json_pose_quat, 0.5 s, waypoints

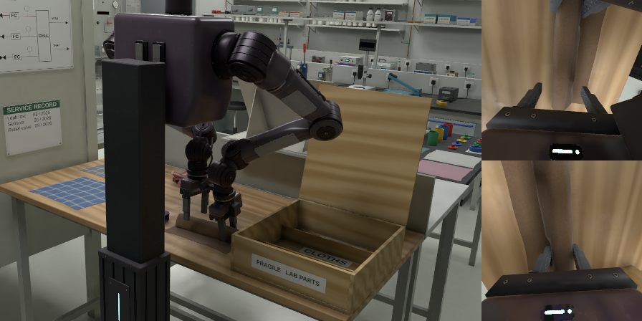R 223 -66 881, 22 0 -97, 97 1 22, 41. L 226 73 909, -4 0 -100, -100 0 4, 78. Base. Camera -982 -932 1544, 79 55 -28, 58 -81 4
{"right": {"position": [0.223, -0.066, 0.881], "rotation": [0.080, 0.700, 0.705, 0.080], "gripper": 0.041}, "left": {"position": [0.226, 0.073, 0.909], "rotation": [0.014, 0.706, -0.708, -0.012], "gripper": 0.078}, "base": [0.000, 0.000, 0.000]}

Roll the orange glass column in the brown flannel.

{"right": {"position": [0.219, -0.066, 0.882], "rotation": [0.187, 0.682, 0.682, 0.183], "gripper": 0.040}, "left": {"position": [0.234, 0.073, 0.907], "rotation": [0.116, 0.698, -0.698, -0.114], "gripper": 0.075}}
